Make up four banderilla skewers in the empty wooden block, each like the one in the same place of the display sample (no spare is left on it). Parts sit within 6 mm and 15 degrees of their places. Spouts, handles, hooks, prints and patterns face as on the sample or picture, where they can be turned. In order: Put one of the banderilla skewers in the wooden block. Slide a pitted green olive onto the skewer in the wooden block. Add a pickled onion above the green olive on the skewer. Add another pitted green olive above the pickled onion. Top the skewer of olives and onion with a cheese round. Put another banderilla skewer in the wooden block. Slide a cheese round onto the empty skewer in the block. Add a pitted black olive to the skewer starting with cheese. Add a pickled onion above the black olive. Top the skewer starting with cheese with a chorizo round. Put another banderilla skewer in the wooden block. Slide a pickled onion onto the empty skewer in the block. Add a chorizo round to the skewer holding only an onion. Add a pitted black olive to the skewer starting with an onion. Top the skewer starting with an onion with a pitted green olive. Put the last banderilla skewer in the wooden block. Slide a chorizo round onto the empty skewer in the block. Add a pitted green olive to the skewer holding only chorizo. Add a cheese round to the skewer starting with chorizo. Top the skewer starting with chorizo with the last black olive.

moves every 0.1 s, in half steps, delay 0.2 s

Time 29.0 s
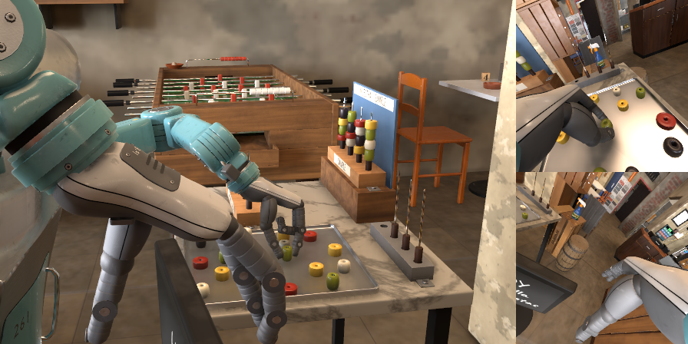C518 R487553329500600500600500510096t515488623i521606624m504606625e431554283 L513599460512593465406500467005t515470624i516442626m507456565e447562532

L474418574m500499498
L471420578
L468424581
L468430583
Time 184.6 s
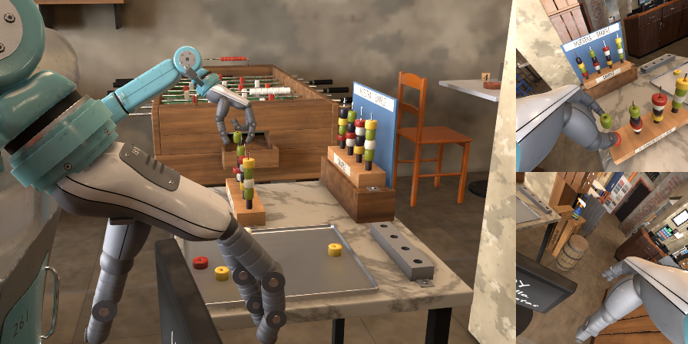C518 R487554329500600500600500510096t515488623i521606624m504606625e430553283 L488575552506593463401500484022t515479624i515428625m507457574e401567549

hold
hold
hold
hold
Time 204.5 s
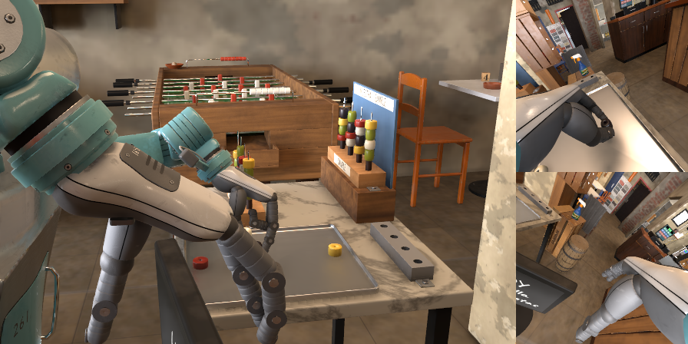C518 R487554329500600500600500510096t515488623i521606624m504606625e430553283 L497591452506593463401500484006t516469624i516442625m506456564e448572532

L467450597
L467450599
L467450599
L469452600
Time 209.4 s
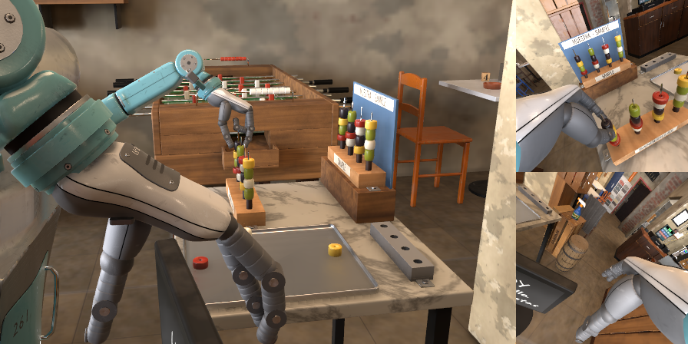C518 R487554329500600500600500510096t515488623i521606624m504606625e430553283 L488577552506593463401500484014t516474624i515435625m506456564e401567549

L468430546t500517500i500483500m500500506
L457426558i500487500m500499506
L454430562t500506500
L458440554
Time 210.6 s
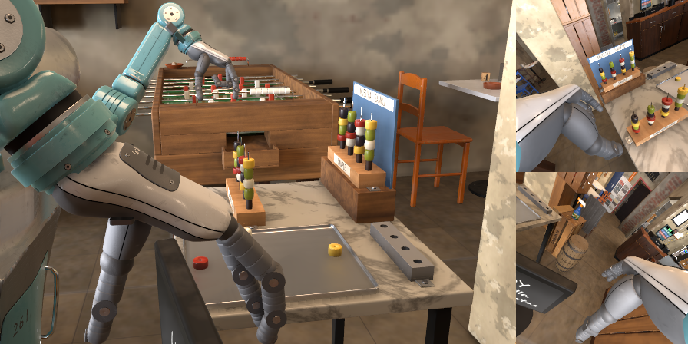C518 R487554329500600500600500510096t515488623i521606624m504606625e430553283 L475553569506593463401500484047t516496624i515411626m506457574e416558547

hold
hold
hold
hold
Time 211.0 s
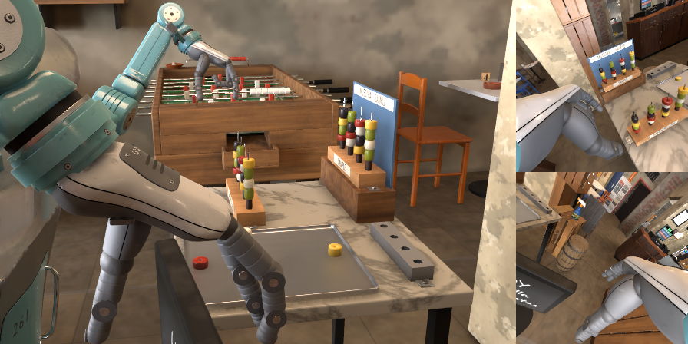C518 R487554329500600500600500510096t515488623i521606624m504606625e430553283 L475553569506593463401500484047t516496624i515411626m506457574e416558547

hold
hold
hold
hold
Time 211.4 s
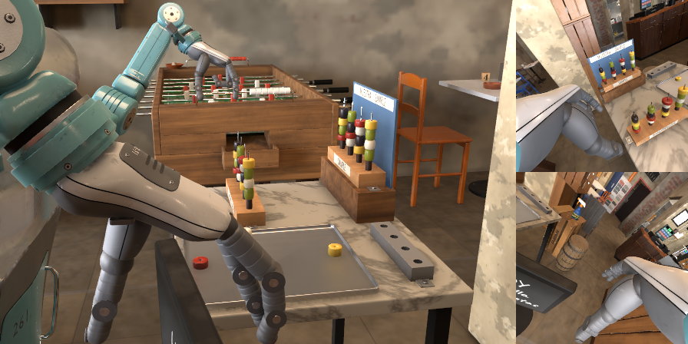C518 R487554329500600500600500510096t515488623i521606624m504606625e430553283 L475553570506593463401500484047t516496624i515411626m506457574e416558547

done
